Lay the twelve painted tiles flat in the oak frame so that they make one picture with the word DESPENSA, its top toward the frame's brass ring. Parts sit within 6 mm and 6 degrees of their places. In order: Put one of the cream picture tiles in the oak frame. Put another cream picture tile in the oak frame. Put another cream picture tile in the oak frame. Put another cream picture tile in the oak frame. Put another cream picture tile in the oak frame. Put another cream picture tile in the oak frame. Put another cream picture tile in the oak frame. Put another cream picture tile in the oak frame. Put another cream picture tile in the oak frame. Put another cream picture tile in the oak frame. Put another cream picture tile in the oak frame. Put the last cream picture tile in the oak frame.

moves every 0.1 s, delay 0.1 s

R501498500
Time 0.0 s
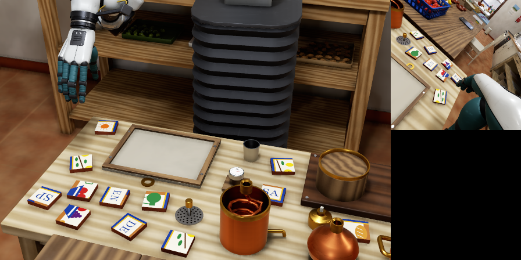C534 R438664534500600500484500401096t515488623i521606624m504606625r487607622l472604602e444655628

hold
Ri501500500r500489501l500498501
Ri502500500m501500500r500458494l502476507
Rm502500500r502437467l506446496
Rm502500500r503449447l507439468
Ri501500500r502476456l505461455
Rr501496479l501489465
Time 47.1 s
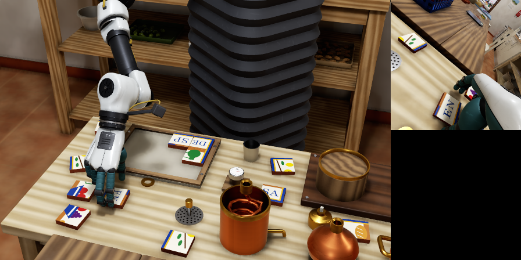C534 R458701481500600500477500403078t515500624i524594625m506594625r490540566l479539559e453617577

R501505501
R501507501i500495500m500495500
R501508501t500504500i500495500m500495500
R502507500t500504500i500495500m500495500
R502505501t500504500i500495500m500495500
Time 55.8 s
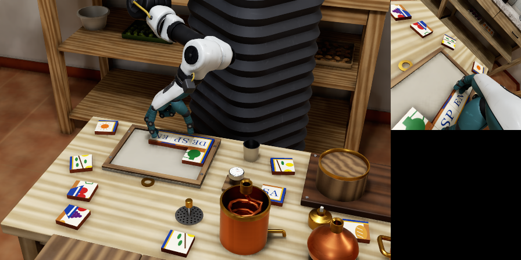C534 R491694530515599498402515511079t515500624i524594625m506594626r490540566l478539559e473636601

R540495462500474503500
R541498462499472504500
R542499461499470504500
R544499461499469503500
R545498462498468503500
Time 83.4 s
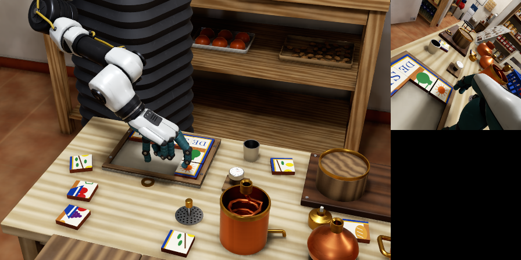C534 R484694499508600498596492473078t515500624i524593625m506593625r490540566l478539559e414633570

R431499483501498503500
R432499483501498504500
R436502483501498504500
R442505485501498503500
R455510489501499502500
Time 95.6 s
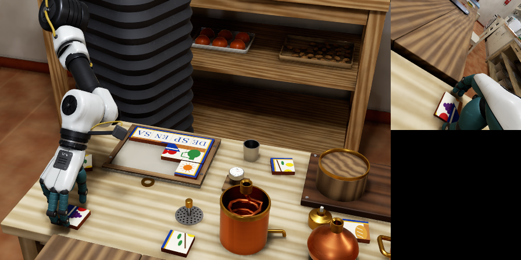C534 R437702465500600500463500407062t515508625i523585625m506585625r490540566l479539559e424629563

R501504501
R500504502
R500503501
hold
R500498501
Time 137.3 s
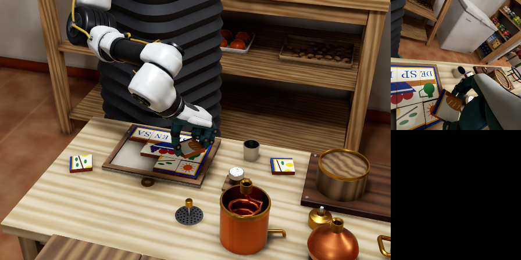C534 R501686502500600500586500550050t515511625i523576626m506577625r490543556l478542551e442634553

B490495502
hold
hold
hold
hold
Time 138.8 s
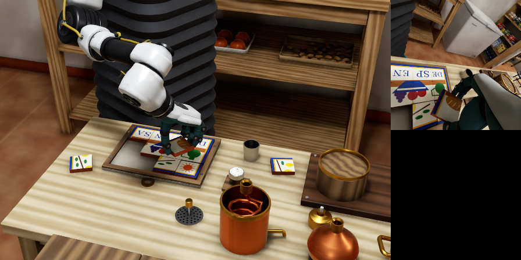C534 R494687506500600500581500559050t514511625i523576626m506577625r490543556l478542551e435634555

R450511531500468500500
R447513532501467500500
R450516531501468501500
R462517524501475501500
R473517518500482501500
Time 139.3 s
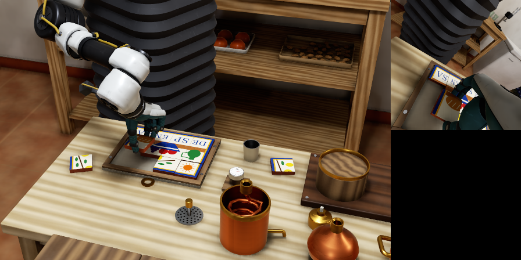C534 R470694520500600500540500592050t515511625i523576626m506576625r490543556l478542551e421633559

R486512510500491500500
R495507504500496500500
R500502501
R501499500500500501500
hold
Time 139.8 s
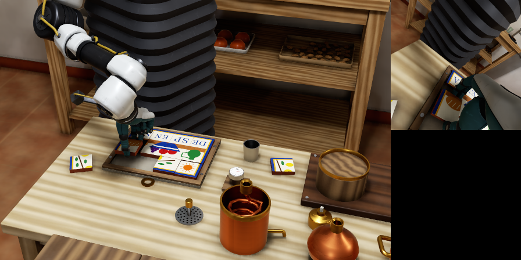C534 R464699523500600500528500596050t515511625i523576626m506576625r490543556l478542551e419634563

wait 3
R501499501
R501499500
R501499500
hold
hold
R501499501
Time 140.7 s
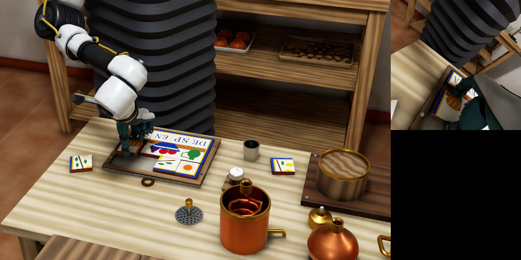C534 R464699523500600500529500596050t515511625i523576626m506576625r490543556l478542551e420634563

R502499502
R502499503500501500500
R502499503
R501500503500501500500
R502500503
R502500502500501500500
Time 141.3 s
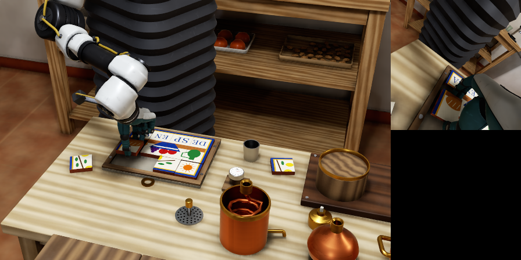C534 R465700524500600500530500596050t515511625i523576626m506576625r490543556l478542551e420635563

R501502501
R501503501
R502503501
R502503500
R501503500
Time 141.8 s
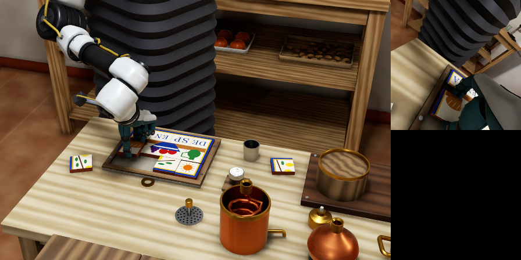C534 R465702524500600501530500595050t515511625i523576626m506576625r490543556l478542551e421635564

R501503501
R501503501
hold
R501500500
hold
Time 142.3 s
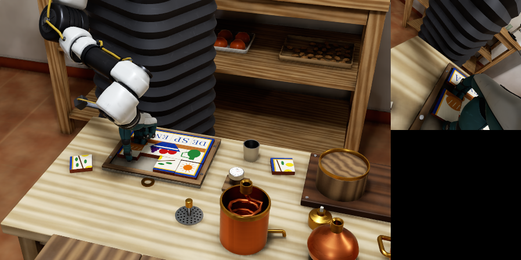C534 R466704524500600501530500595050t515511625i523576626m506576625r490543556l478542551e422636564

hold
Rt500510499i500496499m500495499
R500500499t500503500i500499500m500498500
R500499499t500499500i500501500m500501500
R499499498501500499500t500497500i500503500m500503500
R497497499504500498500t500495500i500505500m500505500
R495495499508499497500t500494500i500509500m500509500r500500503l500500503
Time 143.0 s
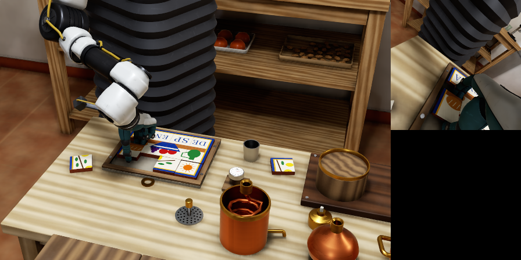C534 R465704524501600502530498595055t515509625i524579626m506579625r490543556l478542551e422636564

R494494500510498497500t500496500i500507500m500506500r500499504l500499503
R494495500510498497500t500502500i500503500r500498507l501498506
R497496503507499498500l500499504
R500497505r500500503l500500503
R502498509r500500502l500500502
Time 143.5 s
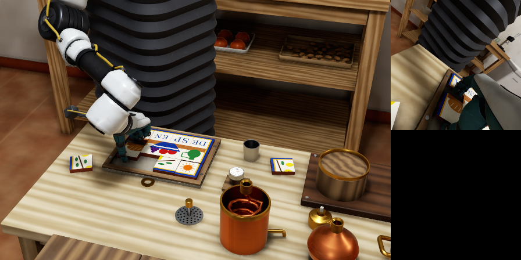C534 R463702524505599516528483595064t515507625i524586626m506586625r490541563l478540557e423634559

R503499512r500500502
R504499513
R504499512l500500501
R503499509r500499501
R502499506
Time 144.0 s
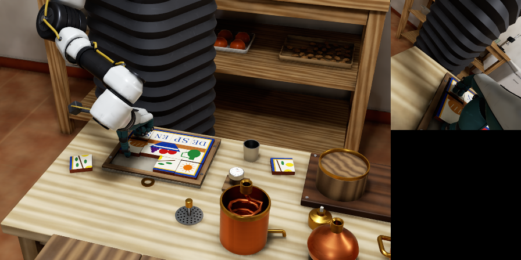C534 R464702529505599516528483595063t515507625i524586626m506586625r490541565l478540559e421635562

Rl501499501
hold
Rt499501500
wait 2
R500496500500501500500t499492500i500508500m500508500
R500493499500502500500t500491499
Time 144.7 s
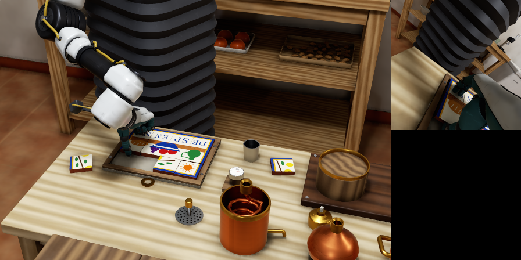C534 R464702530505599516528483595064t515507625i524586626m506586625r490540566l479539560e421635563

R500486499499507501500m500506500
R500480499499513501500t501498500
R499478499499520500500
R499481499499526500500
R499487499499530501500t500501500
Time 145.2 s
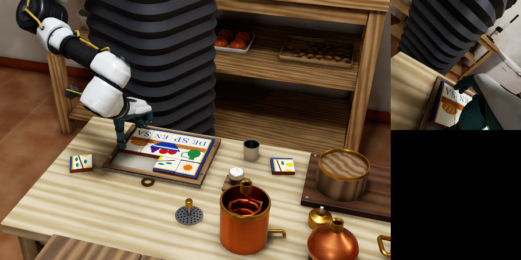C534 R464695529507599513548485587079t515499625i524593626m506593625r490540566l479539560e410629561

R500492498499532501500
R500496496498533501500
R499498495498533501500
R498499494499532501500
R497500493499531501500
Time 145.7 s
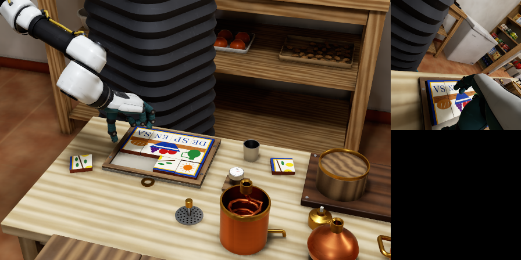C534 R463692527510599506586489549078t515500624i524593626m506593625r490540566l479539560e391613560

R497500493499530501500
R496499494499528501500
R496499494499524501500
R496499494499522502500
R496499495500520502500
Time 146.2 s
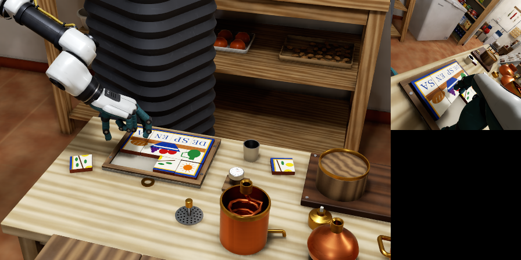C534 R461692524509600500600491504078t515500624i524593626m506593625r490540566l479539560e382602561

R497498496500519501500
R496499496500518501500
R495499496500518501500
R494499495500518501500
R493499495500518501500
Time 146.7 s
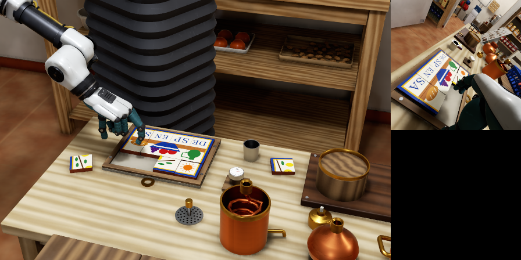C534 R458692521507600498596493472078t515500624i524593626m506593625r490540566l479539560e378602568

R493499495500518501500
R493499495500518501500
R492499495500518501500
R491498495500518501500
R489498495501519501500
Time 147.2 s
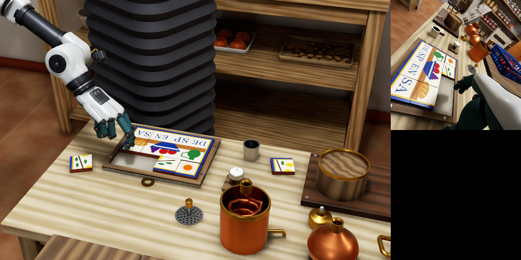C534 R454692518505600497583495444078t515500624i524593626m506593625r490540566l479539560e377606576

R488499495501520501500
R486500495501520501500
R485499495501521501500
R482499495501523501500
R479501495501525501500
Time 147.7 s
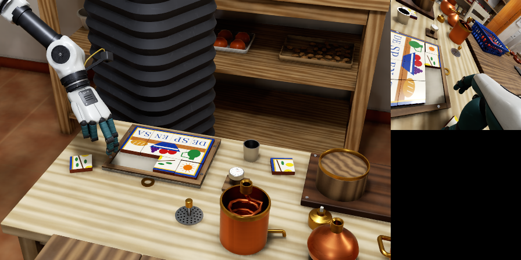C534 R446692516502600498558497419078t515500624i524593626m506593625r490540566l479539560e376605579

R477506495501526501500
R476511496502525501500
R480515497501521501500
R485518498501515501500
R493514499500508500500
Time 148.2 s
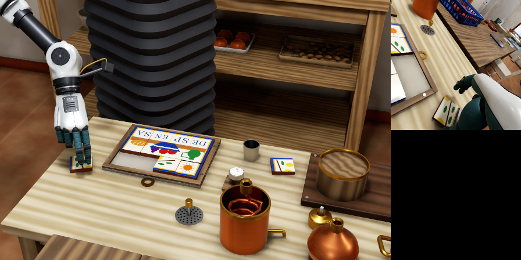C534 R434697514500600499522499402078t515500624i524593626m506593625r490540566l479539560e377608584

R498508500500503500500
hold
hold
hold
R501502500t500505500i500497500m500495500
R501505500
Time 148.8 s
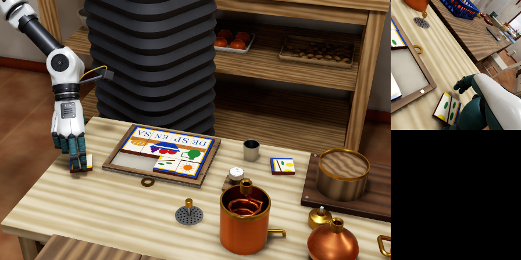C534 R433701514500600500517500401078t515500624i524593626m506593625r490540566l479539560e379613588

R501508500t500505500m500495500
R501509500t500505500i500497500m500495500
R501508500t500505500m500495500
R502505500i500497500m500495500
Rt500504500i500497500m500495500
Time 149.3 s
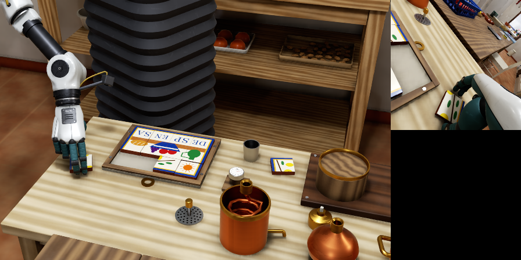C534 R433705514500600500517500401064t515508624i524589626m506585625r490540566l479539560e382617590

R501500500t500504500m500495500
Rt500504500i500497500m500495500
Rt500504500i500497500m500495500
Rt499499500i500497500m500499500
Ri500497500
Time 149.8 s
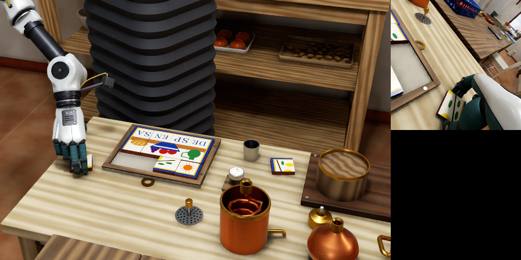C534 R433706514500600500517500401055t516512624i524585626m506580626r490540566l479539560e383618591

Ri500496500
Ri500496500
R502496501i500496500
R504492501500498500500i500494500
R512485500500493500500
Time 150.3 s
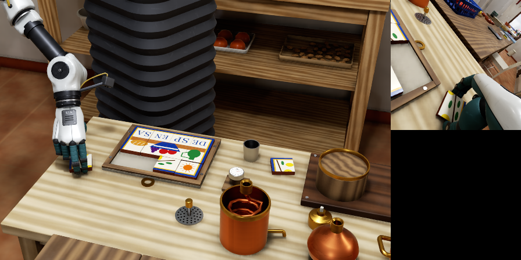C534 R433705514500600500517500401054t515511624i524580626m506580626r490540566l479539560e383618591

R520479500500487500500t500502500i500499500m500499500
R528476501500481501500t501508500i500498499m500496499r500500499l500500499
R532478502500477501500t501512499i500496499m500493499r500500497l500500497
R532484502500476500500t500505500i500494500m500495500r500501500l500501500
R530490501500476500500t500504500m500496500r500500501l500500501
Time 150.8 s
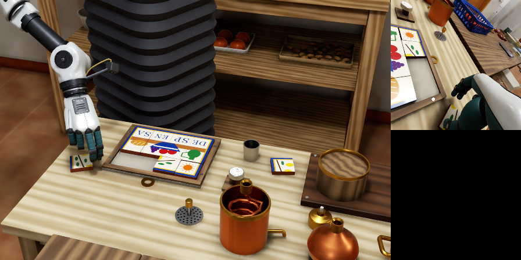C534 R443697514499600500540500409043t515517624i524574625m506576625r490540565l479539559e380613585

R527495501501477500500t499503500i500496500m500496500
R525498501501478500500i500494500m500495500
R523499501500479500500t500504500i500494500m500495500
R522499500500479500500t500504500i500495500m500496500
R521499499500479500500t500504500i500494500m500495500
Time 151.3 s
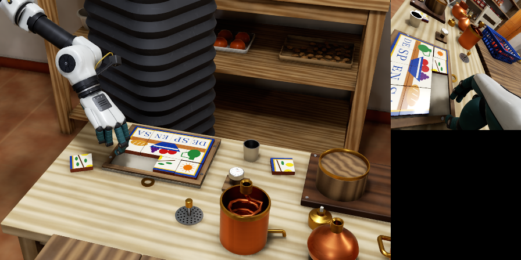C534 R456694515500600500572500431029t515523624i524566626m506568625r490540566l479539560e383616581

R520499498500479500500t500504500i500494500m500495500
R519502498500480500500t500504500i500494500m500495500
R517505497500481500500t500504500i500494500m500495500
R515508497500484500500t500504500i500494500m500495500
R512510498500488500500t500504500i500494500m500495500
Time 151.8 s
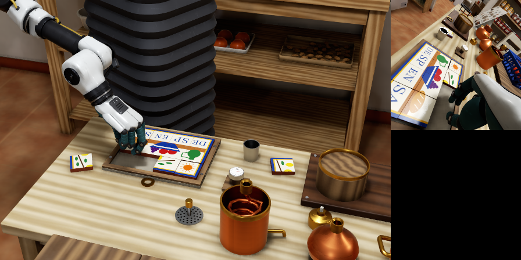C534 R465696514500600500592500460016t515528624i524557626m506561625r490540566l479539560e389620575

R507508499500493500500t500505500i500495499m500495500
R504505500t500505500m500495500
Rt500505500m500495500
Rt500505500m500495500
Rt500505500m500497500
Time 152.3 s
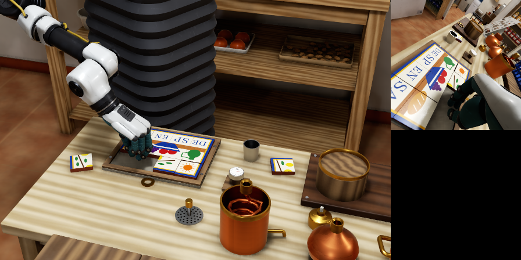C534 R468699513500600500596500471002t515535624i524550625m506553625r490540566l479539560e394625574

Rt500505500
Rt500505500
Rt500489500i501515501m500515500
Rt500476500i501522501m501528501
Rt500469500i500531500m500531500
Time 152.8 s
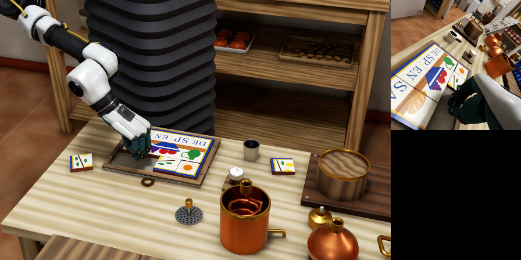C534 R468699513500600500596500471000t515539625i524553625m506553625r490540566l479539560e394625574

Ri499523499m500522499
hold
hold
hold
hold
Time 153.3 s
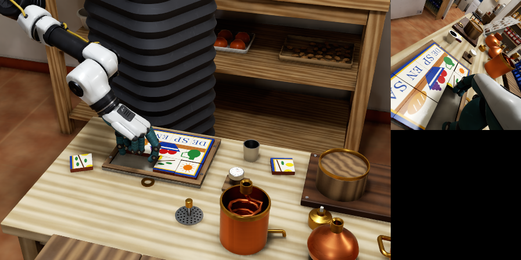C534 R468699513500600500596500471061t515509625i524585625m507585625r490540566l479539560e394625574

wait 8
R501497500
R501495500
R501491500
R500488500
R497488501500503500500
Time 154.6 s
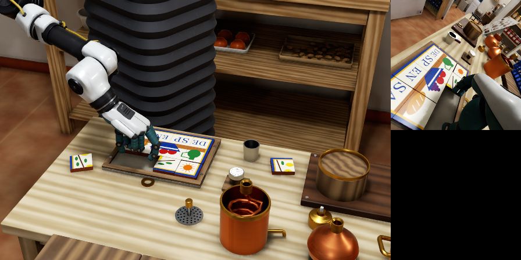C534 R468697513500600500596500471062t515508625i524585625m507586625r490540566l479539560e393624574

R493491501500507501500
R489494501500512500500
R485497500500516500500
R482498501500519500500
R481499500500520500500
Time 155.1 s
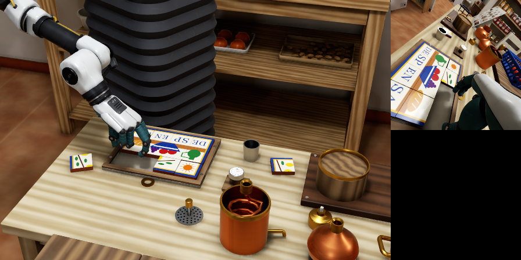C534 R463694513500600500589500454062t515508625i524585625m507586625r490540566l479539560e387618574

R481499500500520500500
R481499500500519500500
R481499500500518500500
R480499499500518500500
R480499499500519500500
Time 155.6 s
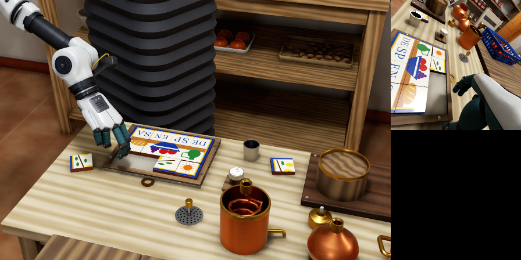C534 R452694513500600500569500428062t515508625i524585625m507586625r490540566l479539560e381613579

R480499499500519500500
R480499499500519500500
R479500499500519500500
R477502500500520500500
R478505500500519500500
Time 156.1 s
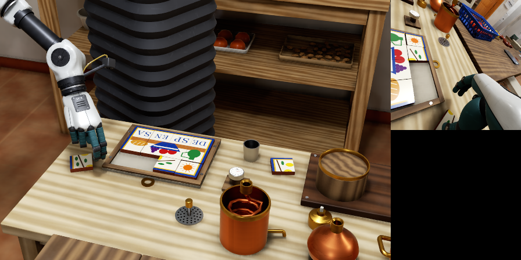C534 R441694512501600500542500409062t515508625i524585625m507586625r490540566l479539560e377608580

R482507500500516500500
R486509500500512500500
R492507500500507500500
R498505500
hold
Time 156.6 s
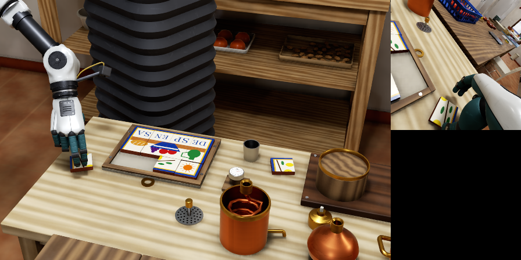C534 R433698512501600500521500402062t515508625i524585625m507586625r490540566l479539560e377609584

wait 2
R501499501
R500500502
R500501504
R500502505
R500501505
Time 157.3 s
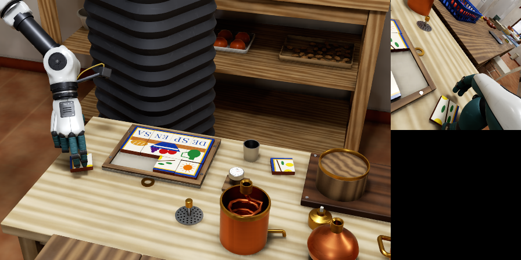C534 R433699513501600500521500402062t515508625i524585625m507586625r490540566l479539560e378610585

R501501503
hold
hold
hold
hold
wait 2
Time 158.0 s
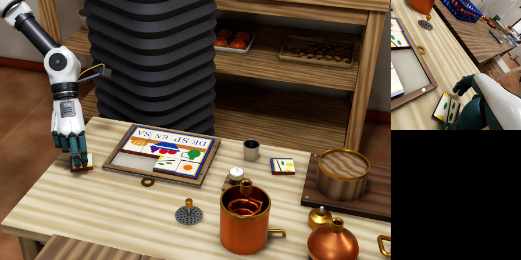C534 R433700514501600500521500402062t515508625i524585625m507586625r490540566l479539560e378611587

R501500500
hold
R501501500501501501500
R501502500
R501503500
R501504501
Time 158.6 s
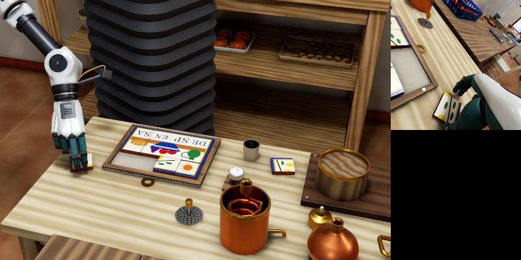C534 R433701514500600501521501402062t515508625i524585625m507586625r490540566l479539560e379612587

R501505501
R502505500
R502505499
R501505500
R501504500
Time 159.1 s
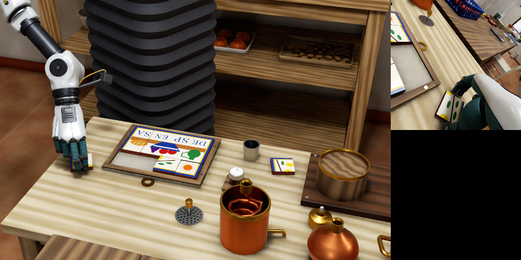C534 R433704514500600501521501402062t515508625i524585625m507586625r490540566l479539560e381615589

hold
hold
hold
R501500500t500505499i500494500m500495500
hold
Rt500505500i500494501
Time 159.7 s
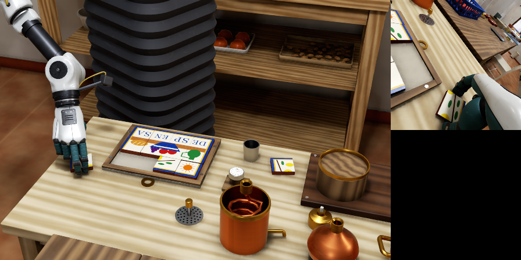C534 R433706514500600501521501402057t515511624i524582625m507583625r490540566l479539560e382617590

Rt500505500i500495500m500495500
Rt500499500i500500501
Rt500499500i500501500m500499500
Rt500505500i500498500
Rt500511499i499495499m500498499r500501498l500501498
R502497500500499500500t500514499i499493499m499496499r500500497l501500497
R503493500500498500500t501512499m499495499l501501497
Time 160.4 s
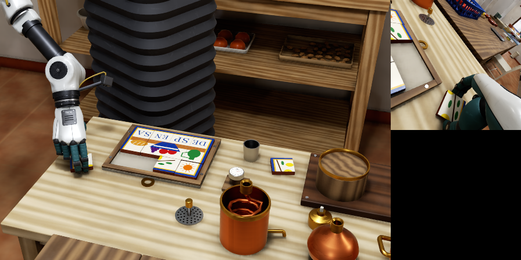C534 R433706514500600501521501402052t515513624i524579626m507580625r490540566l479539559e382617590

R507486500500495500500t501512499i500493499m500494499r500500497l501501497
R512479500500490500500r500500497
R519477501500484500500r500500497l500500498
R524478501500480500500r500500497l500500498
R526483501500479500500
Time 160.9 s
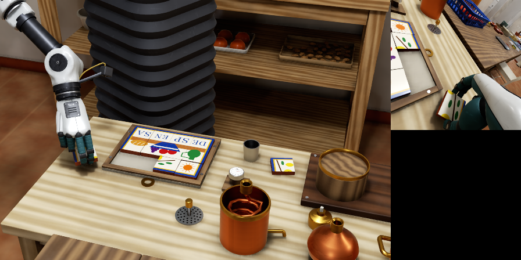C534 R437699514500600501533500406050t515514624i524579625m507579625r490540561l479540555e378611585

R526488500500479500500r500501497l500501498
R525494500500480500500
R524497499500481500500
R522498499500483500500r499501499l500501498
R521498499500483500500
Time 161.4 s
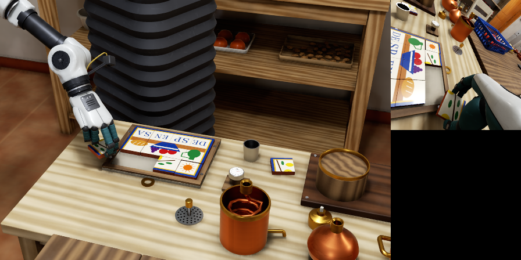C534 R449694515500600501564500423050t515513624i524579625m507579625r491541557l479541552e379610580

R521499499500483500500
R522499499499482500500r500501499
R522499499499482500500
R522500498500481500500
R520502498500482500500
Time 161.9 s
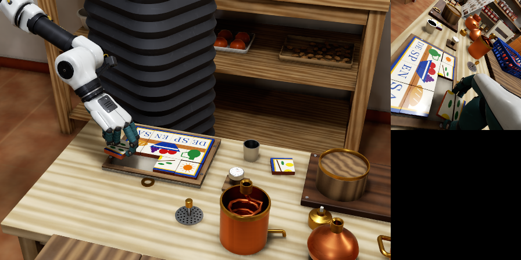C534 R459695514500600500584500446050t515513624i524579625m507579625r490542556l478542551e384616577

R519505498500484500500
R515508499500487501500
R512508499500489500500
R507507500
R504504500500497500500
